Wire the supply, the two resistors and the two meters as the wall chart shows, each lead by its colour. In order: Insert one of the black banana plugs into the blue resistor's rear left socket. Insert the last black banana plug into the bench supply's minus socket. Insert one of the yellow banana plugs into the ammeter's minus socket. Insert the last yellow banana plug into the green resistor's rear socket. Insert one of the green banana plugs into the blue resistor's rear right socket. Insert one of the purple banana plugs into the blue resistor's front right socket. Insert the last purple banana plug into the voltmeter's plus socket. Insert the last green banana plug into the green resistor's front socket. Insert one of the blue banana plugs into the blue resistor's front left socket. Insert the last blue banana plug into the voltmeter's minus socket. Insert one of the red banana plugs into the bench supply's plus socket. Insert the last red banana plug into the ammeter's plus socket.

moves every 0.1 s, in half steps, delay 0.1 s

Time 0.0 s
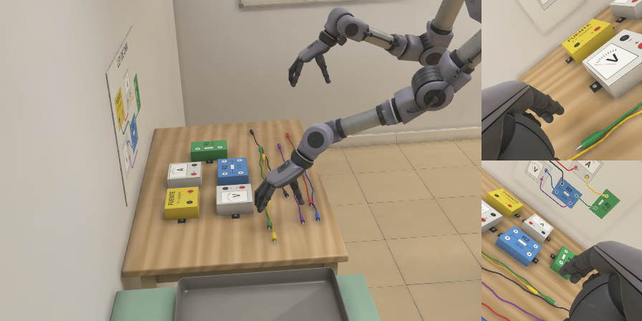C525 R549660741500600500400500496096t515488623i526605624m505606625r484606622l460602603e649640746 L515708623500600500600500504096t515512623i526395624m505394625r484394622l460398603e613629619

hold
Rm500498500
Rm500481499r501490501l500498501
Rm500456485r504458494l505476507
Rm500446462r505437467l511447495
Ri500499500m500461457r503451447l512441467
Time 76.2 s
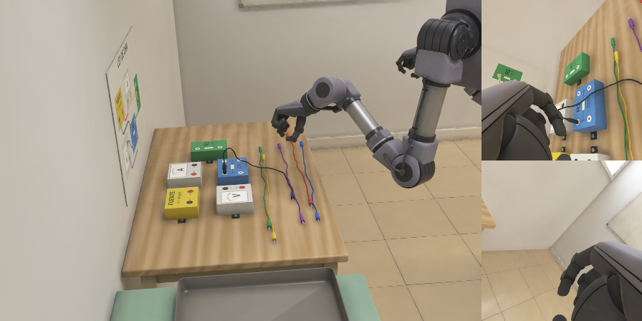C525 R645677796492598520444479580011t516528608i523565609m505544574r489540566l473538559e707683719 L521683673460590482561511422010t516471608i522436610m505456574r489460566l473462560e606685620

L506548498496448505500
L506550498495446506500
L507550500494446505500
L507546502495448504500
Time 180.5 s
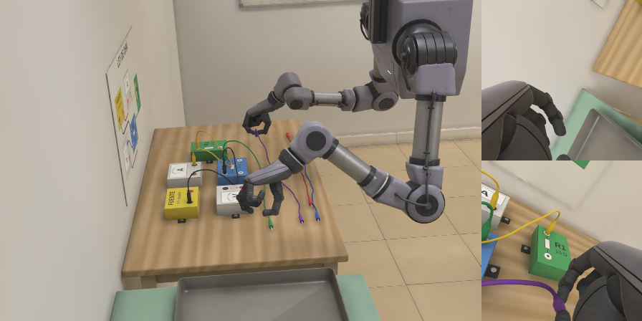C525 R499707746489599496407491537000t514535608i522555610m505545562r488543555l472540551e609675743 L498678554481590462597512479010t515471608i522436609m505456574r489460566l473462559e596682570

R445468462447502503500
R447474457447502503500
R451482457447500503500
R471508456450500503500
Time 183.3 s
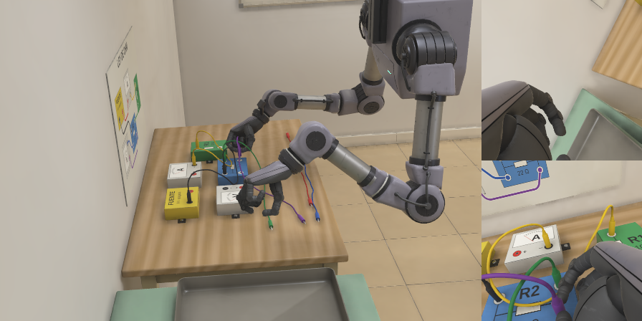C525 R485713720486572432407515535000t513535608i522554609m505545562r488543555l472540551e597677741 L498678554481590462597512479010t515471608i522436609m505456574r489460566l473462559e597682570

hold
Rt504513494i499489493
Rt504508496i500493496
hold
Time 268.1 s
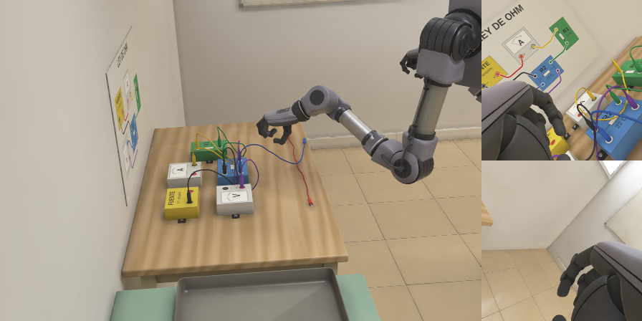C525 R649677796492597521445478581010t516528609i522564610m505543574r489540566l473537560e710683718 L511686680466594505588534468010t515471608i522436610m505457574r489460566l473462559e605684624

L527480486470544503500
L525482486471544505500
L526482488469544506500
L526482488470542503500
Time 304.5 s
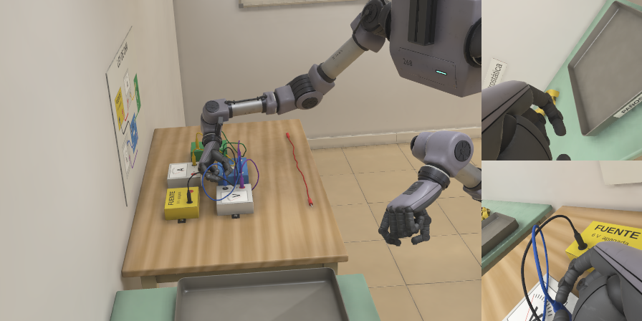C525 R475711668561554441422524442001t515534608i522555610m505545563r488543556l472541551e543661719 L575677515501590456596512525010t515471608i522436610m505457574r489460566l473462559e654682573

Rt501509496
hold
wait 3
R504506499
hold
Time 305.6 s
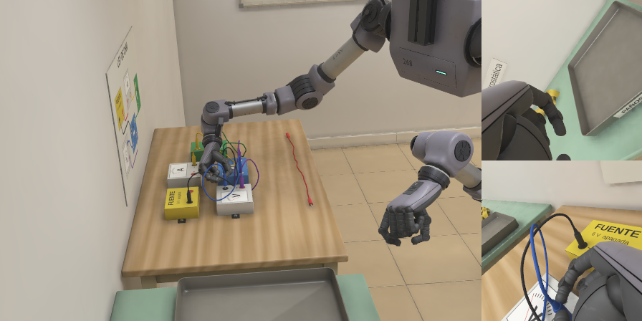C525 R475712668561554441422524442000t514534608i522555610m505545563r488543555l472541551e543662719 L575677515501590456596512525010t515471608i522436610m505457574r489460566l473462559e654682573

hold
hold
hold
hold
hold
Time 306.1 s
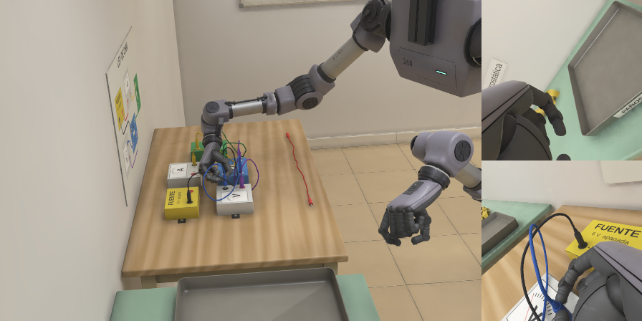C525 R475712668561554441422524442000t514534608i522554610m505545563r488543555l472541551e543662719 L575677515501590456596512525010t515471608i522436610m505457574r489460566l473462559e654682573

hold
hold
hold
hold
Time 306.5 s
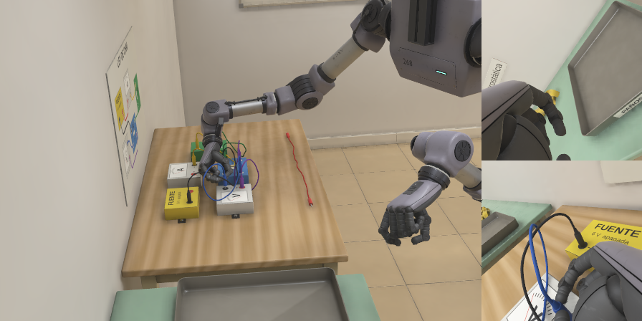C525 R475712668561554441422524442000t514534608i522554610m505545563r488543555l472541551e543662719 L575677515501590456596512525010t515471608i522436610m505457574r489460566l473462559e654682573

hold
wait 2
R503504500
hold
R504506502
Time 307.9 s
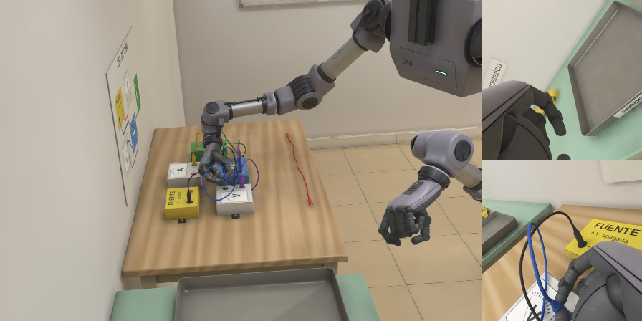C525 R475713669561554441422524442000t514534608i522554610m505545563r488543555l472541551e543662719 L575677515501590456596512525010t515471608i522436610m505457574r489460566l473462559e654682573

R503500500
hold
R500498500t502508497i500492496
R500498500t502505498i500495497
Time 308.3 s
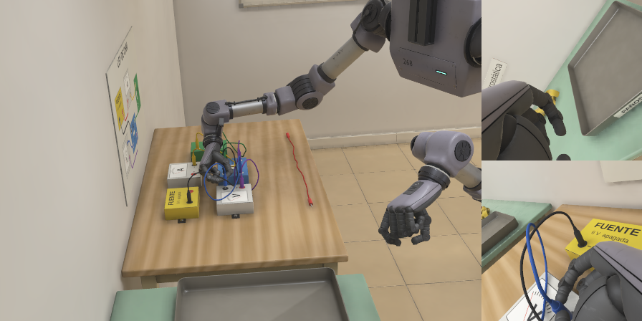C525 R475713669561554441422524442000t514534608i522555610m505545563r488543555l472541551e543662719 L575677515501590456596512525010t515471608i522436610m505457574r489460566l473462559e654682573

Rm500500501r500500501l500499501
Rt501504498
Rm500500502r500500502
R500498500l500500501
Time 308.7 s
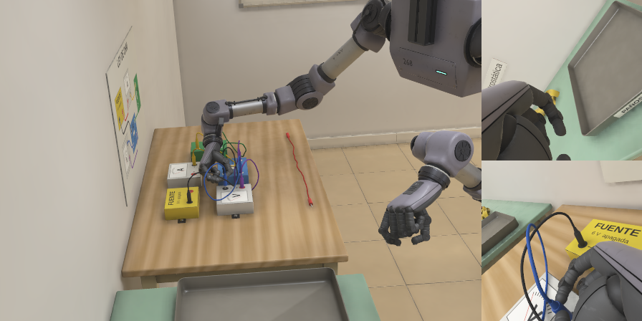C525 R475712669561553441422524442000t514534608i522555610m505545564r488543556l472540551e543662719 L575677515501590456596512525010t515471608i522436610m505457574r489460566l473462559e654682573

R500492500
R500486500
R501484502505500504500
R501488502512500506500
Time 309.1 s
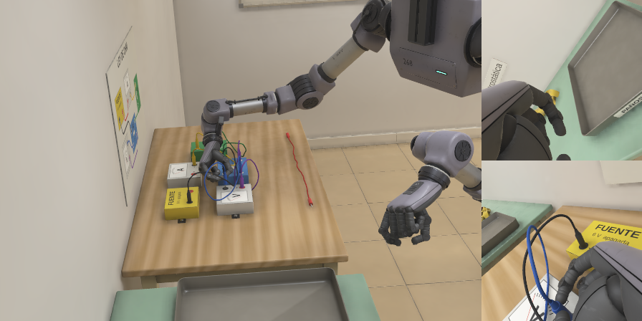C525 R475711668561554441422524442001t514534608i522554610m505545565r488543558l472540552e543662720 L575677515501590456596512525010t515471608i522436610m505457574r489460566l473462559e654682573

R500494500520502513500
R499496498526502518500
R500500500530502520500
R498500501530502520500t502505498
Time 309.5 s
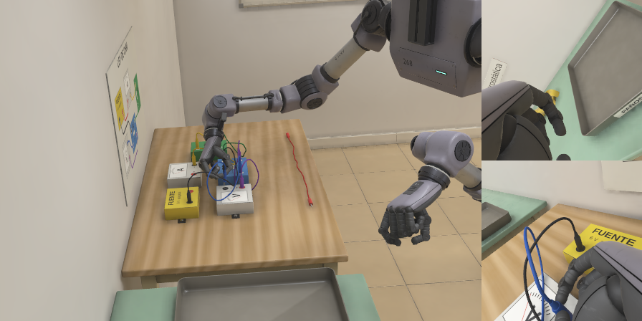C525 R475709669555566449420525446001t514534608i522554610m505545565r488543558l472540552e547664723 L575677515501590456596512525010t515471608i522436610m505457574r489460566l473462559e654682573

R496500501530502520500t502506498m500500499
R496502501531502521500t502507497i500494496r500500499l500500499
R496504501530502520500t502508497i500493496m500500498
R495506504530502520500t502509496i499492495
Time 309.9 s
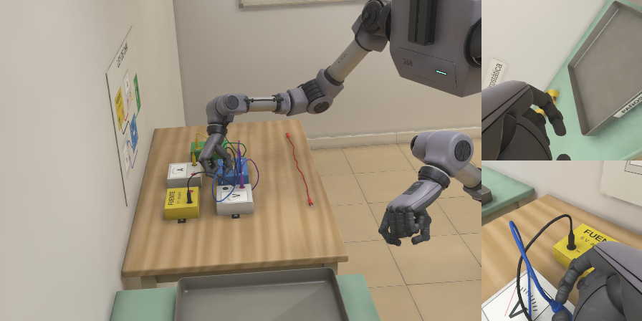C525 R474710670543583465415524453000t514534608i522554610m505545564r488543557l472540552e552667722 L575677515501590456596512525010t515471608i522436610m505457574r489460566l473462559e654682573

R494506505531502521500t502510496i499491495r500500499
R494506502531502521500t502509496i499492495
R493506500531502521500t502508497i499493496l500501499
R494508502532502518500t502508496i499492495
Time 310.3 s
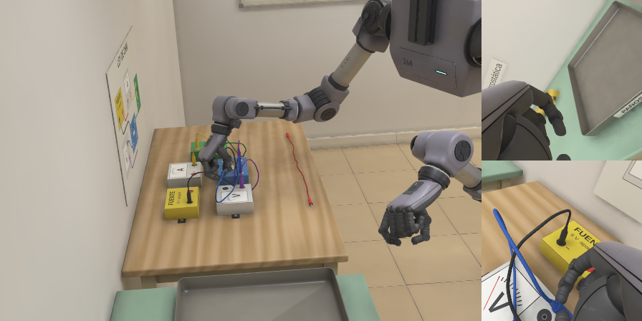C525 R472712672529594485411521459000t514535608i522555610m505545563r488543556l472540551e556672715 L575677515501590456596512525010t515471608i522436610m505457574r489460566l473462559e654682573

R492508503532502518500t502509496i499491495
R492510503531502521500
R494510502531502521500
R497512502533502520500t503509496
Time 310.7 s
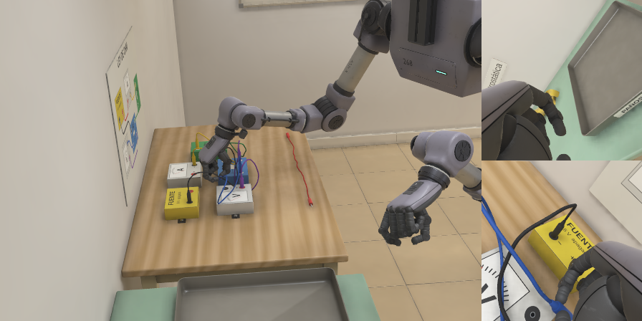C525 R470713673515599506408516465000t513535608i522554610m505545563r488543556l472541551e560677705 L575677515501590456596512525010t515471608i522436610m505457574r489460566l473462559e654682573

R496512501531502521500
R496512501531504521500
R497512502531504521500
R497510500533502520500
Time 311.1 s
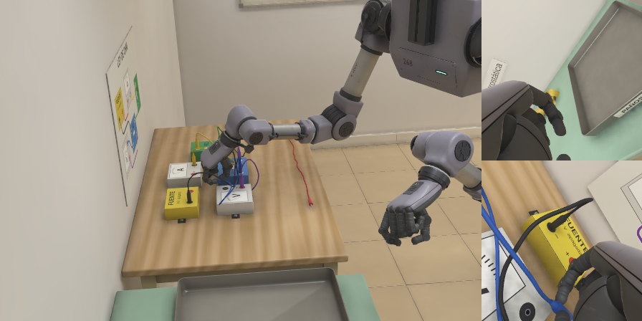C525 R468715674500596528405509470000t514534608i521554610m505545563r488543556l472541550e566680694 L575677515501590456596512525010t515471608i522436610m505457574r489460566l473462559e654682573

R499506498533502520500
R500502497530502520500t502508496i499492495
R502502499525502516500t502507497i499493496
R502506499520502513500i499494496
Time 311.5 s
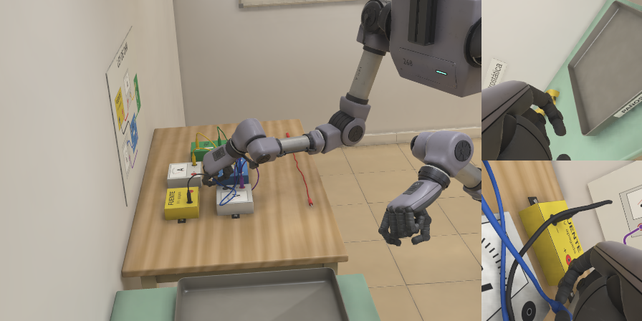C525 R467716675488586549404501473000t514534608i522554610m505545563r488543556l472541550e571681686 L575677515501590456596512525010t515471608i522436610m505457574r489460566l473462559e654682573

R500504500510500507500t502505498i500496497l500499501
Rm500500501r500500501
R498500501501500502500m500500502l500499501
Rl500500501
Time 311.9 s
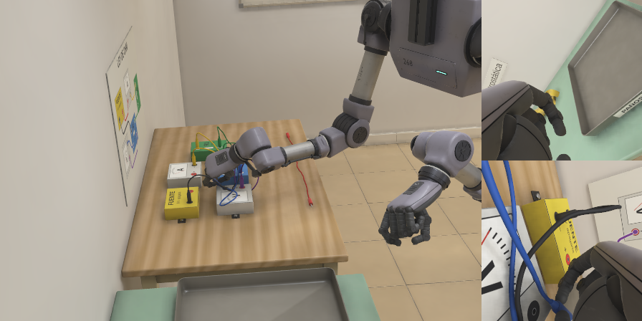C525 R467717675483581556404498473000t514534608i522555610m505545563r488543556l472540551e573682684 L575677515501590456596512525010t515471608i522436610m505457574r489460566l473462559e654682573

hold
hold
R502502499
R500504497
hold
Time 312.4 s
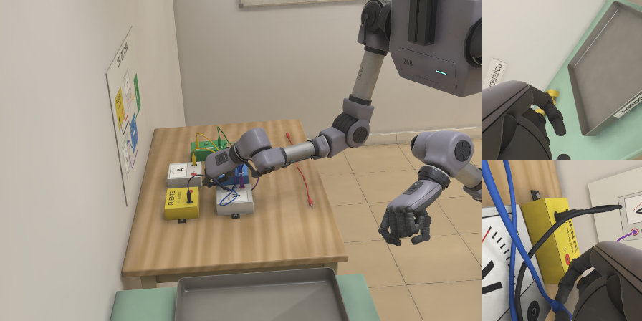C525 R467717675483580557404498474000t514534608i522555610m505545565r488543557l472540552e573682684 L575677515501590456596512525010t515471608i522436610m505457574r489460566l473462559e654682573

R500504500
hold
R500502500
hold
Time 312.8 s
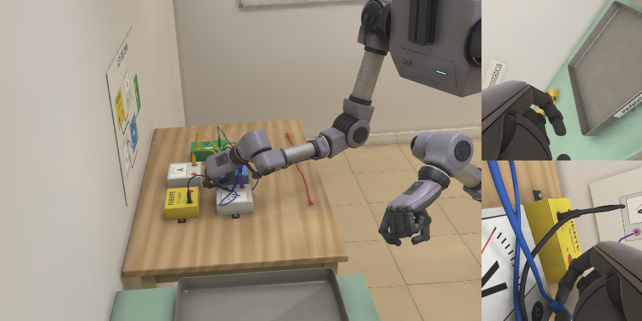C525 R467718675483580557404498474000t514534608i522555610m505545565r488543557l472540552e573682684 L575677515501590456596512525010t515471608i522436610m505457574r489460566l473462559e654682573

hold
hold
Rt502504498i500496498m500499501r500499501
R500502500i500497499r500499502l500499501
R500504500m500499502r500499502l500499502
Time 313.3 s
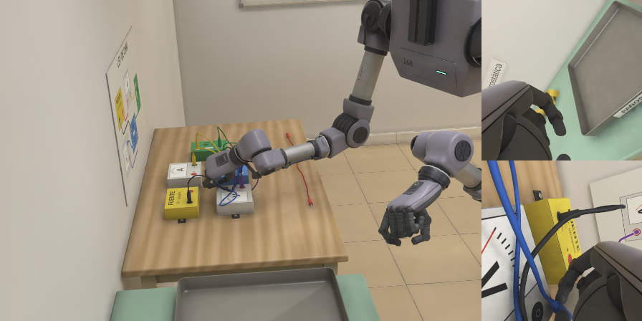C525 R467718675483580557404498474000t514534608i522555610m505545565r488542557l472540552e573682684 L575677515501590456596512525010t515471608i522436610m505457574r489460566l473462559e654682573

R500504500r500500502
R500506500m500500502
hold
R501506502
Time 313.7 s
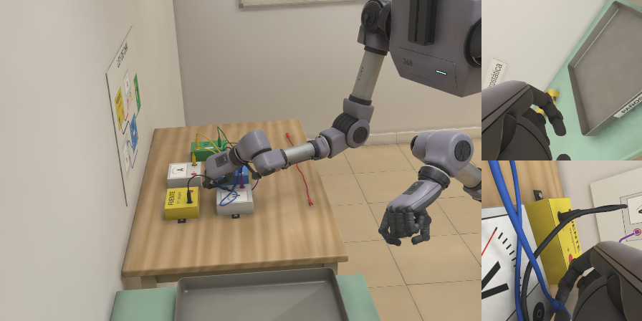C525 R467718675482580557404498474000t514534608i522555610m505544567r488542560l473539554e573682684 L575677515501590456596512525010t515471608i522436610m505457574r489460566l473462559e654682573

Rt501503499r500499501l500500501
hold
Rm500500501
R502504499500500497500r500500501
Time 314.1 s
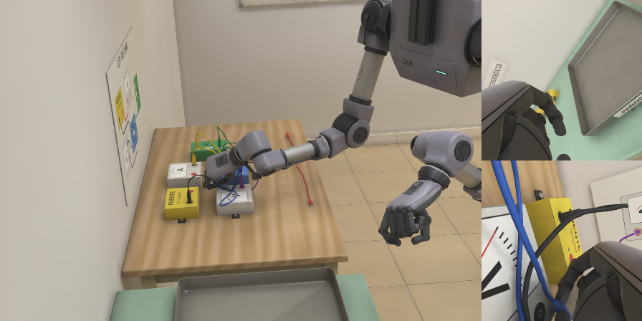C525 R467719675482580557404498474000t514534608i522555610m505544568r488541561l473539555e573682684 L575677515501590456596512525010t515471608i522436610m505457574r489460566l473462559e654682573

R502506499502500493500m500500501l500499501
R500508500505500491500m500500501
R500508500507500490500
R503508500505500491500i500498499
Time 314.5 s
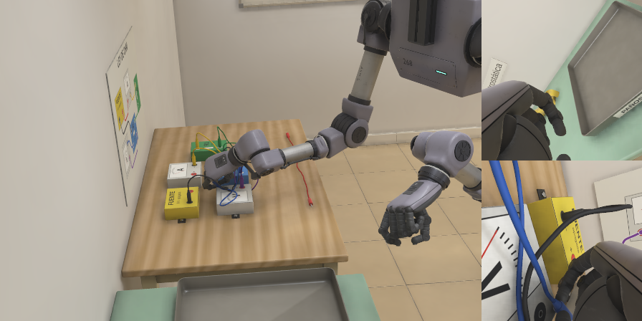C525 R467719675485580558404502473000t514534608i522554610m505544569r489541561l473538556e572681683 L575677515501590456596512525010t515471608i522436610m505457574r489460566l473462559e654682573

R503506500502500493500
hold
hold
R502508503
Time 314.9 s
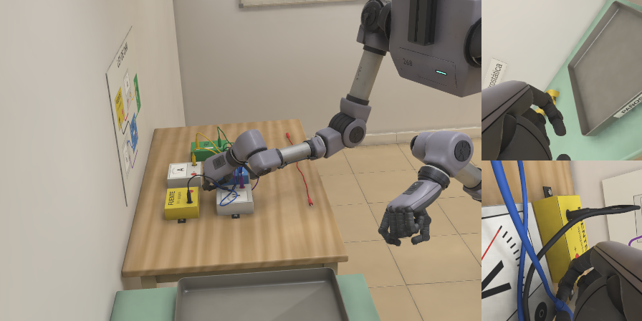C525 R467719675489579560404506473000t514534608i522555610m505544569r489541561l473538556e570681682 L575677515501590456596512525010t515471608i522436610m505457574r489460566l473462559e654682573

hold
R502508503
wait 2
Rt503506498i500494497r500500501
R503502500t503512496i499489494m500500499r500500499l500501499
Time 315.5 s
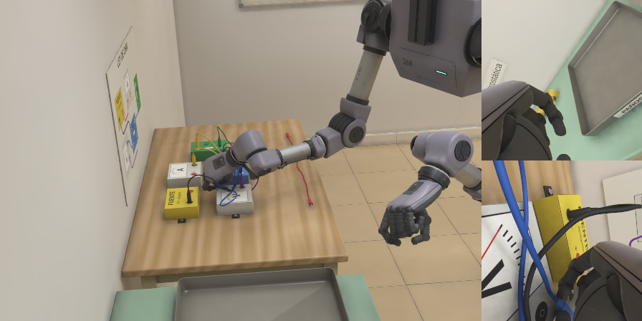C525 R467720675489579560404506473000t513534607i522555610m505544569r489541561l473538556e570681682 L575677515501590456596512525010t515471608i522436610m505457574r489460566l473462559e654682573

R501494502494500495500t505517492i499484489m500500497r500501497l500501498
R500484500484500489500
R497476502475498484500i499483488m500500497r500501497l500501498
R497476502471498482500t505514493m500500497r500501497l500501498
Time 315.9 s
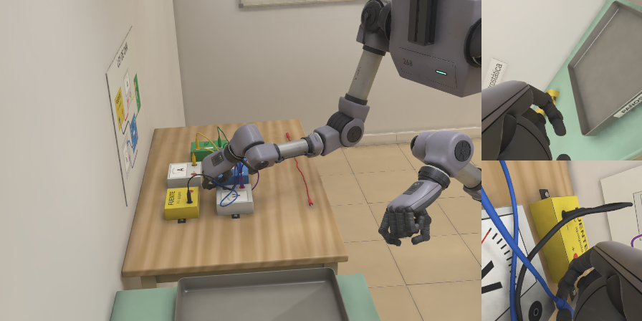C525 R467718675493584553404509473000t513537607i522555610m505544567r488542559l473539554e569680683 L575677515501590456596512525010t515471608i522436610m505457574r489460566l473462559e654682573

R495480504467498480500t505513494i499485490l500501498
R497484502467498480500t505512495i499486491m500501498l500501498
R500484503467498480500t504510496i499488492m500501498
R503486500467498480500t505511495i499486491
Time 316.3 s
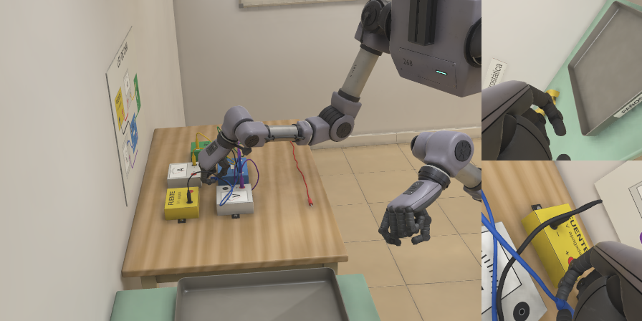C525 R467714674505594532407516468000t513537607i522554610m505545564r488543556l472540551e563679691 L575677515501590456596512525010t515471608i522436610m505457574r489460566l473462559e654682573

R506488498466498478500t504510495i499488492r500500499
R506488495466498478500t505512495i499486491
R506488495467498480500t505513493i499485489
R509488495467498480500t505515492i499483488
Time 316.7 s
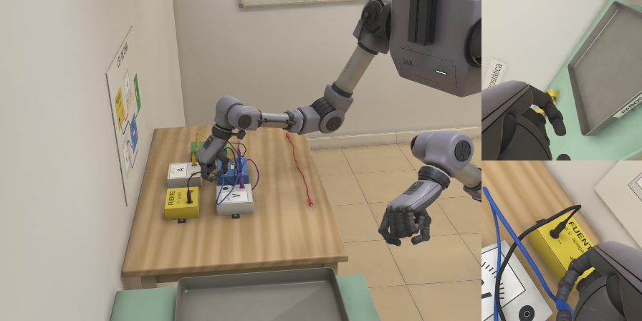C525 R469712673520598509410522462000t513536607i522554610m505545562r488543555l472541551e557676701 L575677515501590456596512525010t515471608i522436610m505457574r489460566l473462559e654682573

R508488497467498480500
R508490497464498480500t505515493
R505492496465500481500
R506494498467500480500
